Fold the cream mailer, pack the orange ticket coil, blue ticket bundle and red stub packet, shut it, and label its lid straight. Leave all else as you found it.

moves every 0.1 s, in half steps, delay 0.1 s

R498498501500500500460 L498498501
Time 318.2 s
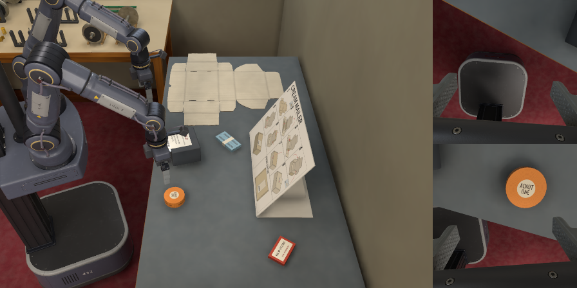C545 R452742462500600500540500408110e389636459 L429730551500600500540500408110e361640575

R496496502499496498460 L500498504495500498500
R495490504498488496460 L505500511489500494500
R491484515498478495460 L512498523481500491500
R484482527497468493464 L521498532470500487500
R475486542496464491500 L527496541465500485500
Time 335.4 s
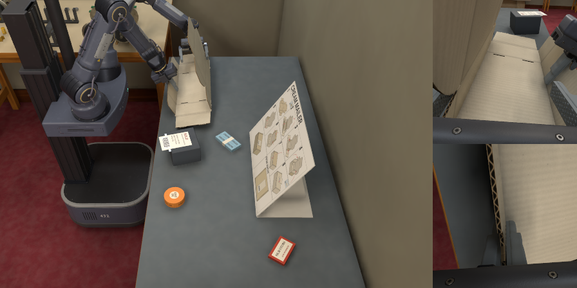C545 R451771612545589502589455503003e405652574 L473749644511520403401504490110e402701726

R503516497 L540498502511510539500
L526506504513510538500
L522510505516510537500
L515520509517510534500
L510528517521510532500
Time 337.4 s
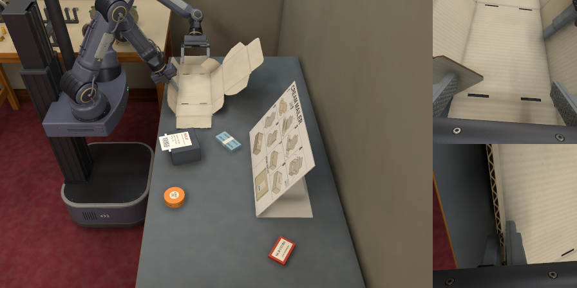C545 R451771612546589502589454503003e405652575 L472757652501559419400498498110e405685716

L450500588501500487500
L418512552501500487500
L407518513501500487500
L432516465500500485500
L472508433500502485500
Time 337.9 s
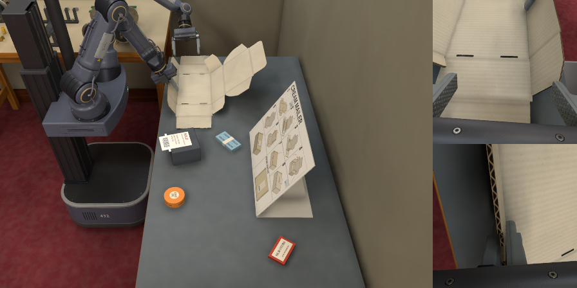C545 R451771612546589502589454503003e405652575 L458758669508558419401510497110e388681723

L528494430499502483500
L565482445499500483500
L573478443499500483500
L560480434500500485500
R498516496 L538490433
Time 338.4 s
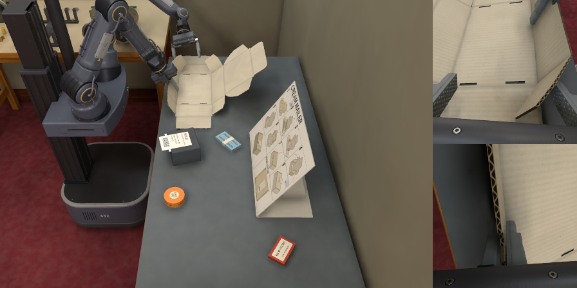C545 R451771612546589501589454502003e405652575 L463756655516555418403525498110e391682722

L517496444500498496500
L503500468499498498500
hold
hold
hold
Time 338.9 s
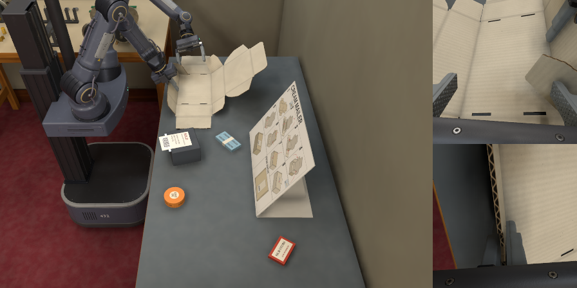C545 R451771612547588501588453502003e405652575 L468755644518554418404529498110e397683720

hold
L502492519502498504500
L505482541505498506500
L510472572508498512500
L513466593512498517500
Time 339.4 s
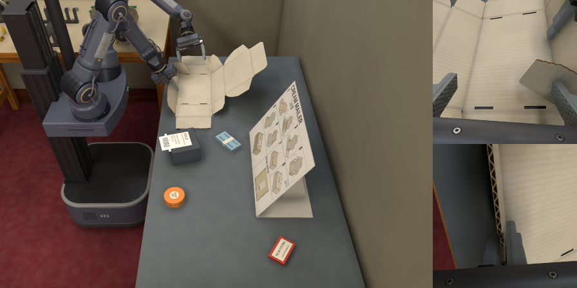C545 R451771612547588501588453502003e405652575 L469754648518556419404527498110e396681720

L514466605513498520500
R498512496 L512470606513498520500
R499498494508500503500 L512484611513498520500
R499480494515500504500 L510502611515498519500
R499462494521500502500 L508524606514498518500
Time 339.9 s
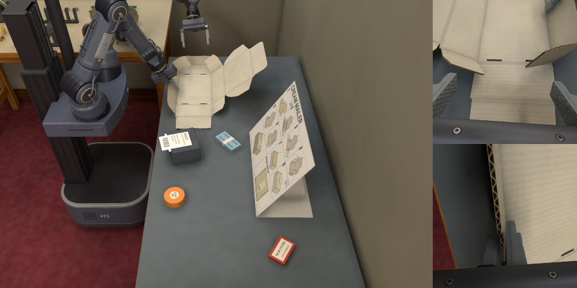C545 R451771612546589502589454502003e405652574 L473747674509566426401511498110e395677717

R498454495520500500500 L505542594514500516500
R497468497513500501500 L503572565507500510500
L500592524500500504500
L499586474492500501500
R500502500 L500562436487500499500
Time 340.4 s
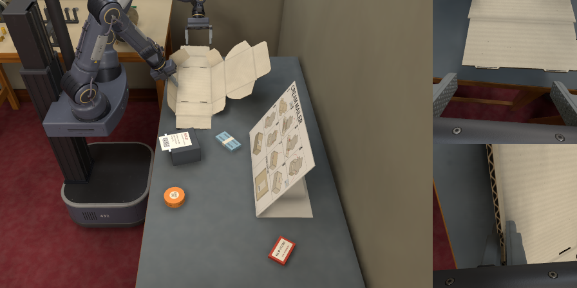C545 R451763611545588512589455497003e401648564 L474760694502572431400500498110e402688720

R498514501496500500500 L501524410484500498500
R498530501487500499500 L501496399484500498500
R499542503483500501500 L501470405487500499500
R500542504486498502500 L500456412491500500500
R499528503492498501500 L501450423496500500500
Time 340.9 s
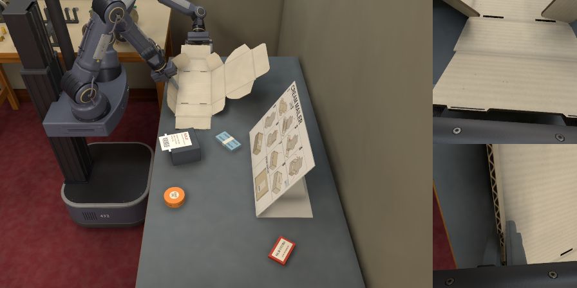C545 R451769612545589504589455500003e404651571 L475766674502563422400500497110e405691720

R496514500497498503500 L500452428
R497514499500498515500 L502466431
R497514499500498529500 L509480437
R500516500499500538500 L530500454498492510500
R500516500499498538500 L556518477498484521500
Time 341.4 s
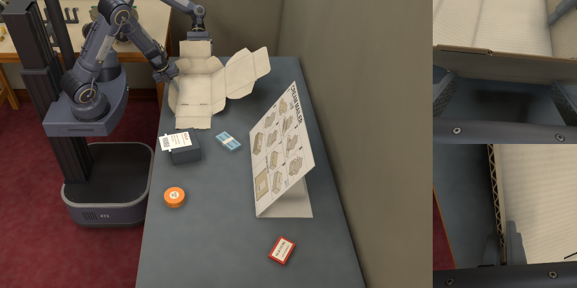C545 R451771612538593500593462502003e409654570 L475756656501561421400499498110e406685716

R500518500501498537500 L568522496500480529500
R500518500500498535500 L575518506499482531500
R499518498501498528500 L573514502496496526500
R499518498501498522500 L568512496496510520500
L543504489497516508500
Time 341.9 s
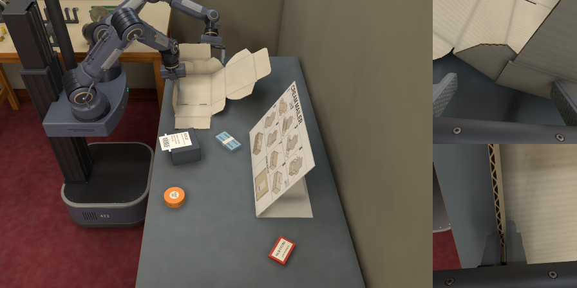C545 R452771612509600500600491502003e421661559 L492761654496560420403477488110e422696708

L517500490497516499500
L502496495498510496500
R497518499501498502500
hold
L499500498
